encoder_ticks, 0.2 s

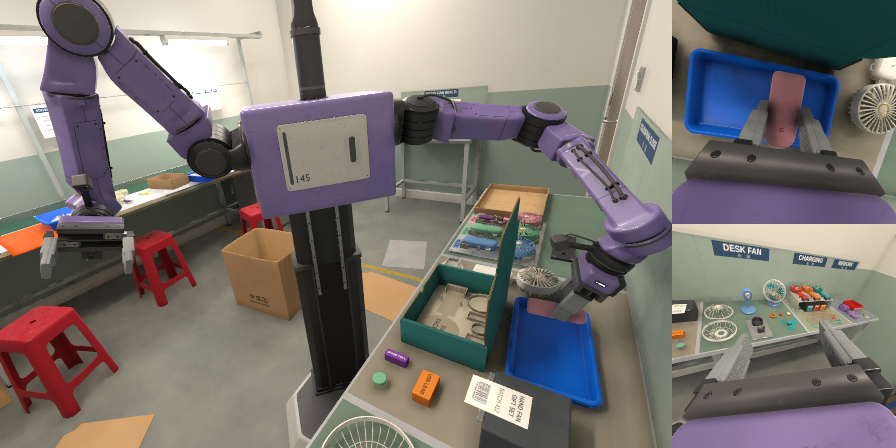R joints 161 22 -76 142 -128 111 135, 309 -439 341, 94 27 -21, 33 -88 34, 94. L joints 69 76 87 90 -46 -94 84, 409 405 92, -27 -29 -92, -73 68 0, 44. Torso joints 840. Base. Camera 840 -127 574, -90 16 -41, 23 97 -11
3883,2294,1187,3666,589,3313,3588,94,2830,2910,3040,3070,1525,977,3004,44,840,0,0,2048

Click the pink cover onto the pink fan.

3882,2293,1186,3666,589,3313,3588,94,2824,3015,3023,3110,1533,977,2934,34,840,0,0,2048
